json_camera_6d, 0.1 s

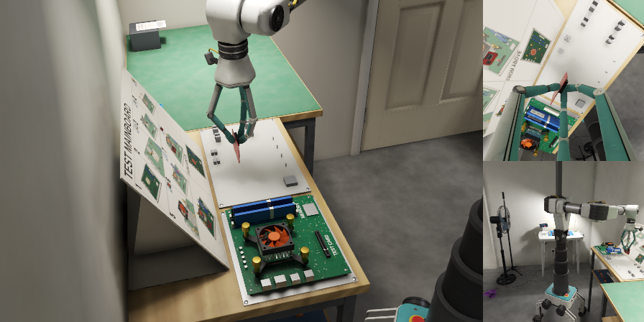R -6 -52 1023, 5 80 60, 98 -17 14, 3, tips 0 -14 199, 5 3 199, -4 3 199. Camera 681, -6 -80 -60
{"arm": {"position": [-0.006, -0.052, 1.023], "rotation": [-0.211, -0.581, 0.786, 0.976, -0.166, 0.139], "gripper": 0.003, "thumb": [0.000, -0.014, 0.199], "index": [0.005, 0.003, 0.199], "middle": [-0.004, 0.003, 0.199]}}

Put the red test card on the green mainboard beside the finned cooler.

{"arm": {"position": [0.036, -0.020, 0.975], "rotation": [-0.210, -0.577, 0.789, 0.976, -0.170, 0.136], "gripper": 0.005, "thumb": [0.000, 0.000, 0.195], "index": [-0.011, -0.007, 0.191], "middle": [0.011, -0.009, 0.192]}}
